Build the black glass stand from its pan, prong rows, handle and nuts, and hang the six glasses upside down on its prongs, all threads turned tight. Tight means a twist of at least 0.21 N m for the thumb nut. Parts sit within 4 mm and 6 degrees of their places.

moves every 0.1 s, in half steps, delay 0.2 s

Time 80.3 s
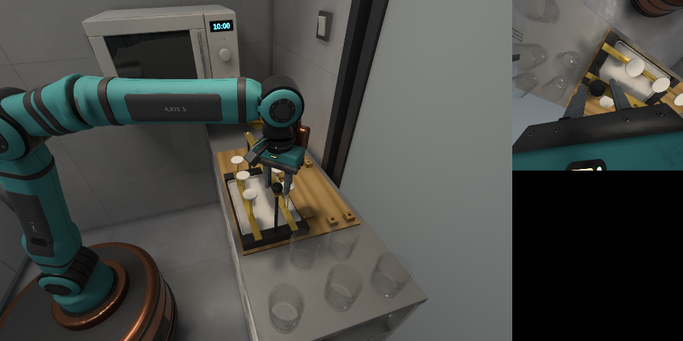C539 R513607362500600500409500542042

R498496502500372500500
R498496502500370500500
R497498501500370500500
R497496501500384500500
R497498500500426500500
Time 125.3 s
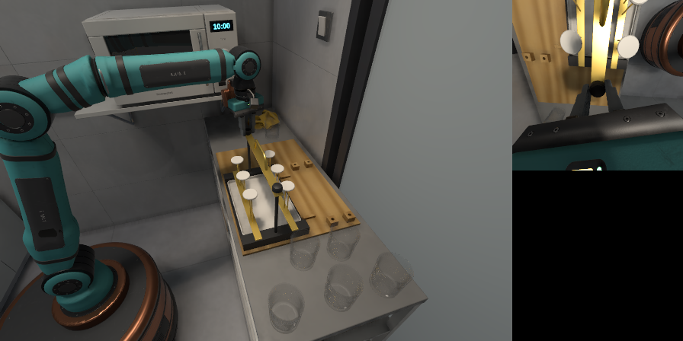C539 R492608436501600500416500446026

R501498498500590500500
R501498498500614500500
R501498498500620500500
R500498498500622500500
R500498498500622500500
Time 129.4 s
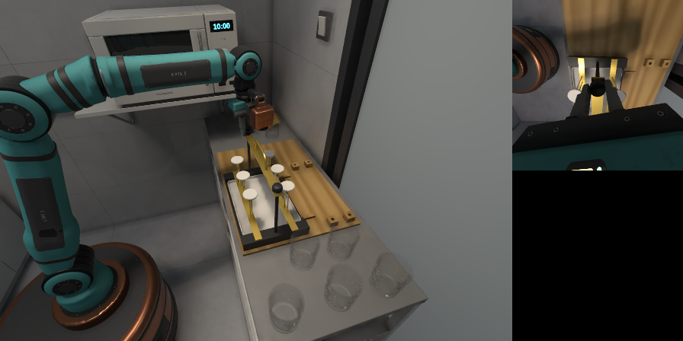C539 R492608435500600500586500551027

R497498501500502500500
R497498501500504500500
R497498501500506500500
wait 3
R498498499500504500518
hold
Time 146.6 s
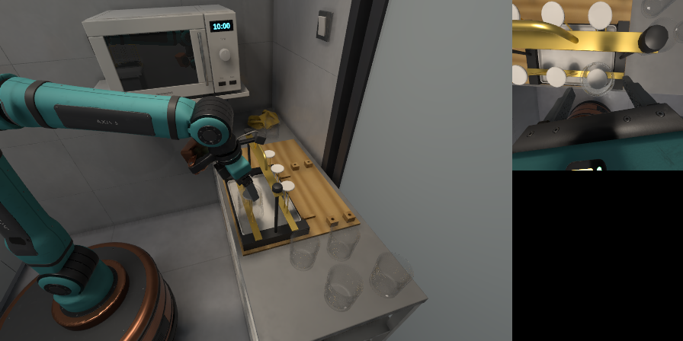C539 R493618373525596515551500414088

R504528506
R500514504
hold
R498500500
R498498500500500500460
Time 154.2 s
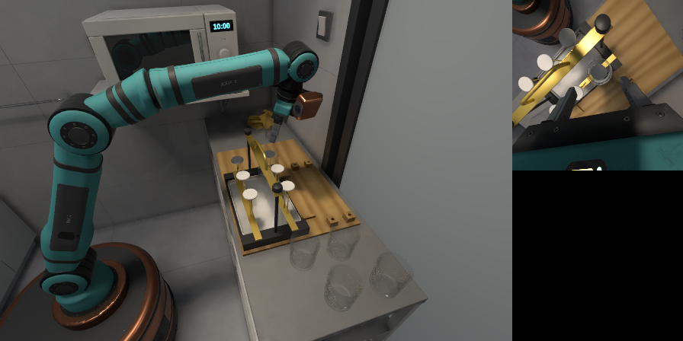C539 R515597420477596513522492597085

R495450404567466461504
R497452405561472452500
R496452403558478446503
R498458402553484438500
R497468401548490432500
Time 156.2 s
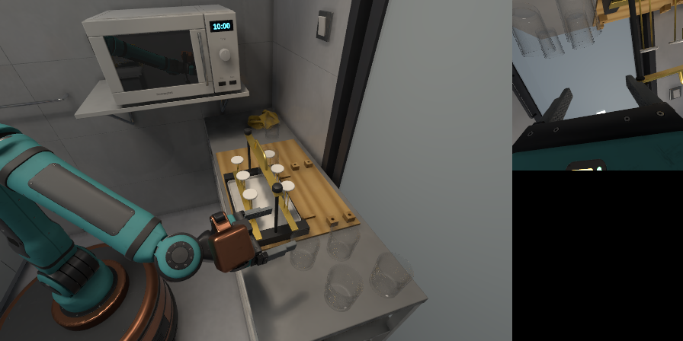C539 R514617338589517541458498591098

R504542505
R501514503498500499500
hold
hold
R497496501
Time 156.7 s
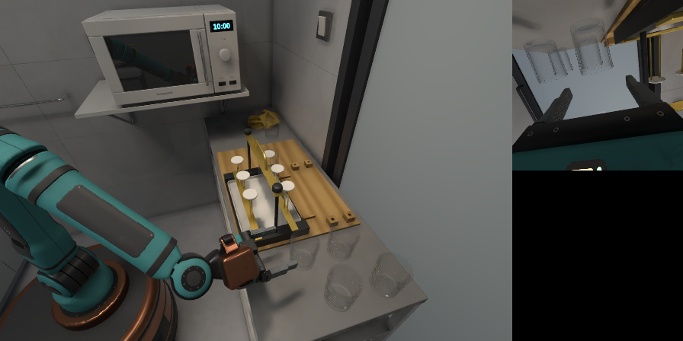C539 R517634338590517539460500592098

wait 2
R503500502
R512506508
R531518515
R545526523500500500497
R554532526
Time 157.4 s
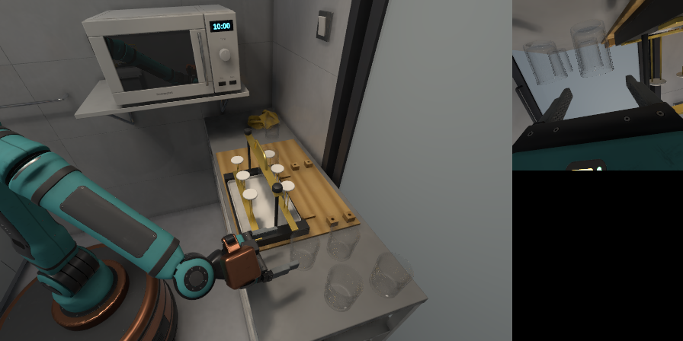C539 R518635339590517539460501592098

R554532526
R546526521
R534518518
R519510511
R508504506
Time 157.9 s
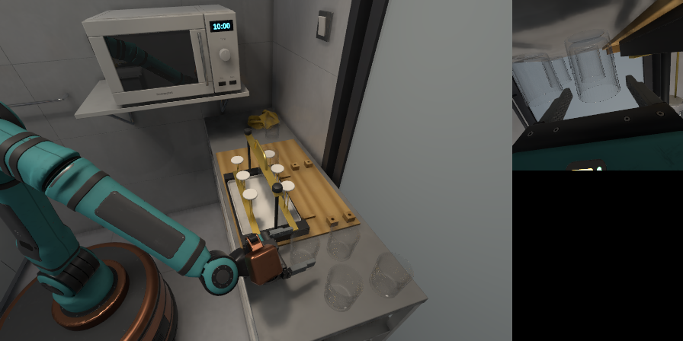C539 R530642344590517539460501592097

hold
hold
R497496501500500500460
R499496502500500500460
R499496502500500500460
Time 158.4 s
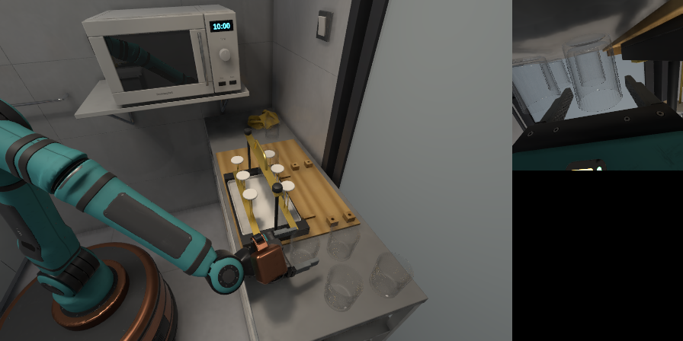C539 R532644345590517539460500592077

R499496502500500500490
R497496501500500500490
R497496501500500500490
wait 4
R496484499
R491466499
R482434495506500502500
R472414491514500504500
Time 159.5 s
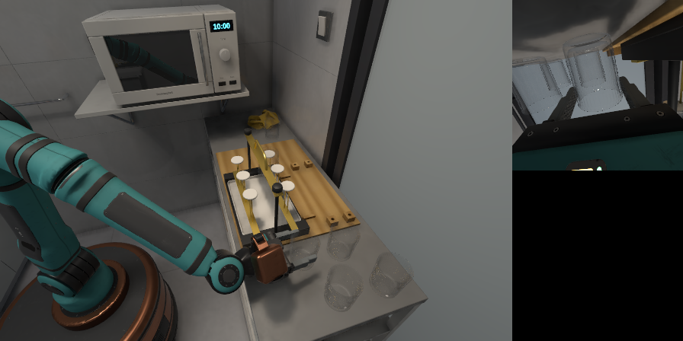C539 R532643345590518539460500592077

R463418483534502511500
R457438474554504517500
R454458468572504523500
R452466467577502526500
R453470469580502529500
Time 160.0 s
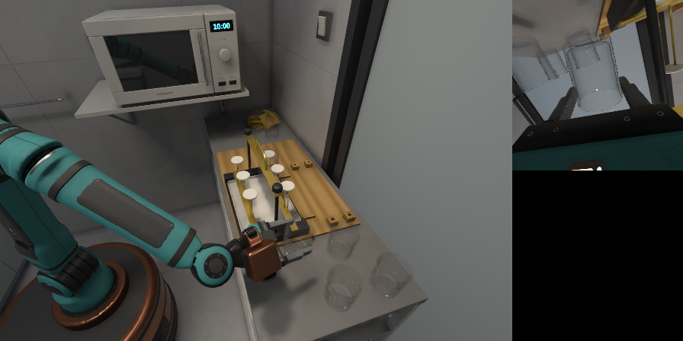C539 R526629342590516542462481590077

R453470474578500531500
R452470481578500532500
R454472489577498533500
R456476503578496536500
R458476514577496537500
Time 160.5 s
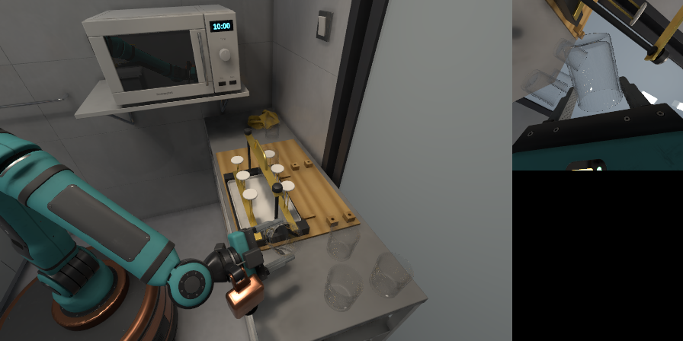C539 R516622336587508548474425561077

R461476529577494537500
R461476539576494538500
R464480546575492538500
R463478550575490539500
R462480552574488540500
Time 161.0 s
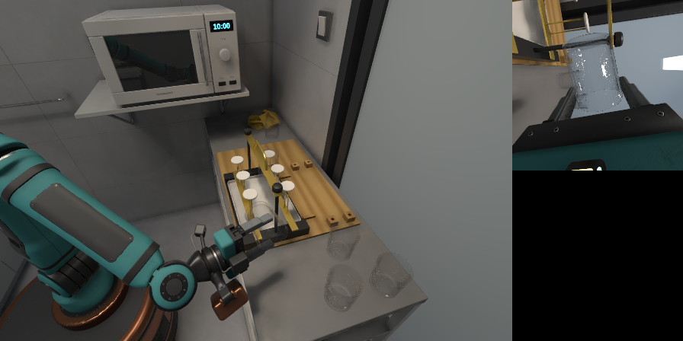C539 R507618339584502554499400505077

R463480552574486540500
R465480553574486541500
R463480553571484541500
R464478553570482542500
R463478555570480544500
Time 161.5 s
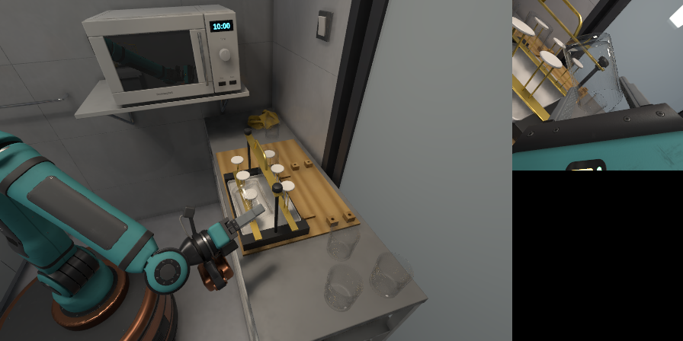C539 R499613352579493560534423446077

R463480555568480545500
R464480553568478546500
R473488552560480541500
R486498550549482535500
R507512549531488522500
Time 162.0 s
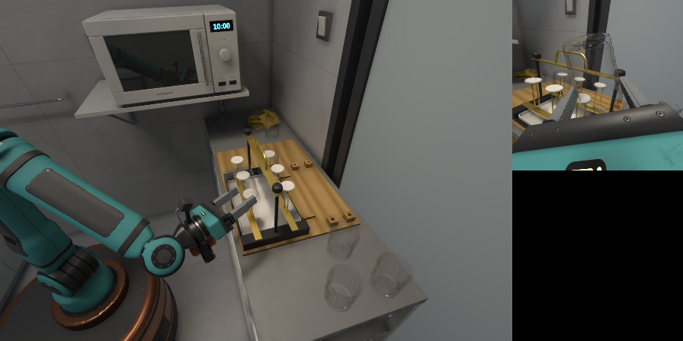C539 R491610364574485566562477425077

R525524547517492511500
R526524536
R519516522
R505504511500500500500
hold
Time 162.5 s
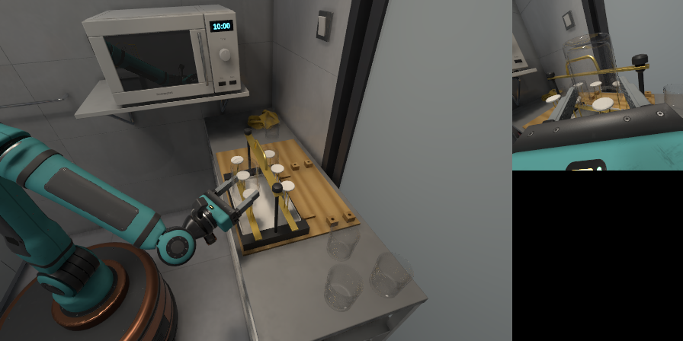C539 R494613373571482568569500428077

hold
hold
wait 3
R498508499
R498524499
R498552499
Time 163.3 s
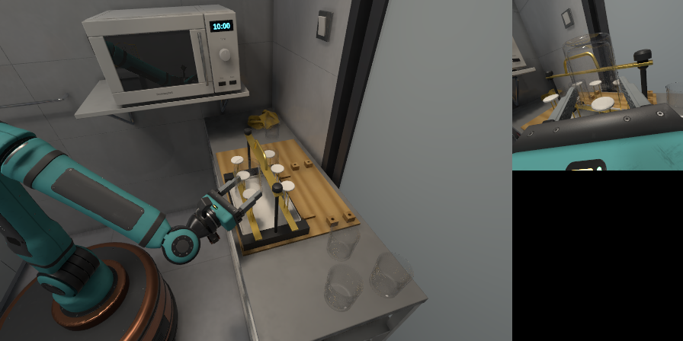C539 R495614375571483568569500428077

R497574501
R499586502
R502584501
R502566501
R500548500
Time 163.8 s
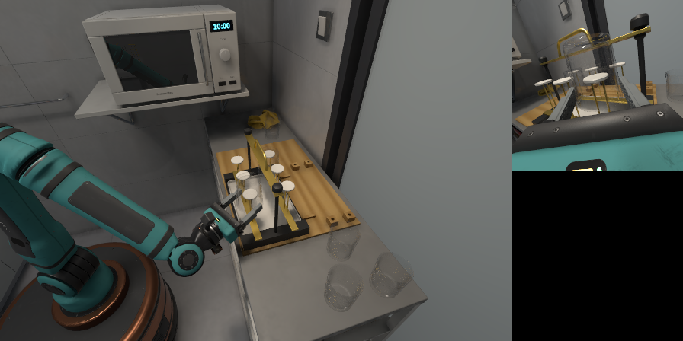C539 R495629374571482568569500428077

R499528502
R499516502500500500510
R499506502500500500508
hold
R497498501
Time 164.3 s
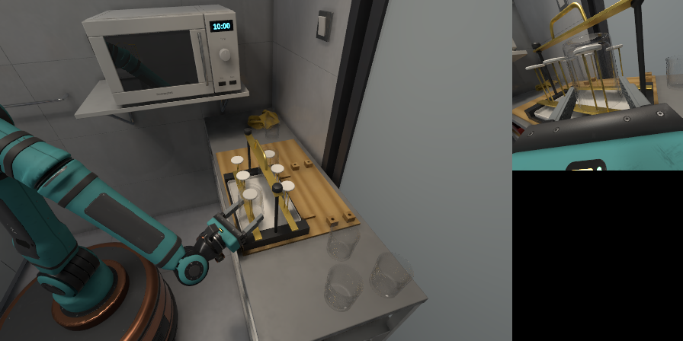C539 R496638375571483568569500428086

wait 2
R490496493
R478492483
R456484461
R438474445499498502500
R434462444498486511500
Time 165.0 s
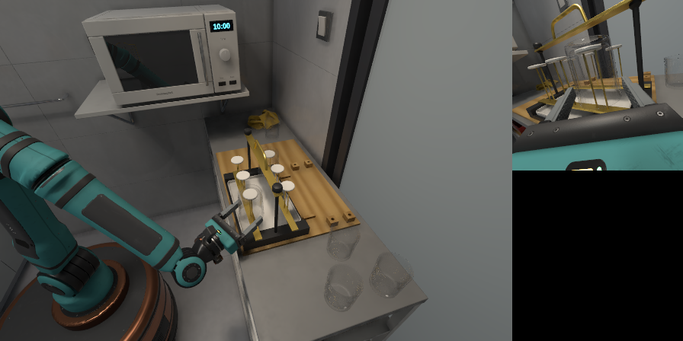C539 R492638372571483568569500428085

R438456459494472523503
R450450477485460539500
R460446487476456550500
R464444490466460560500
R468446490456468563500
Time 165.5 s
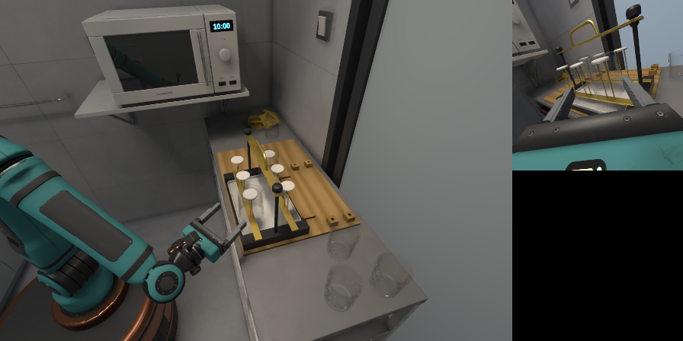C539 R480629363557502582582511444088

R475452492445480565500
R486456498439490565500
R503464508433502561500
R521472517430510553503
R540478529428520544500
